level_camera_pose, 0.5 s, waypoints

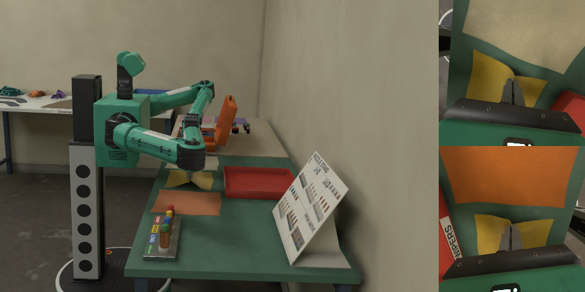R -101 656 1896, 0 100 0, -98 0 -20, 2. L -106 655 2110, 1 100 0, 98 -1 20, 2. Base. Camera 713, 1 26 97, 100 -5 0
R475664724500600500402500480002 L474664778501600500598499520002 B500500500

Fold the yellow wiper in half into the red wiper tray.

R475653724499600499402499480002 L474652778500600500598500520000
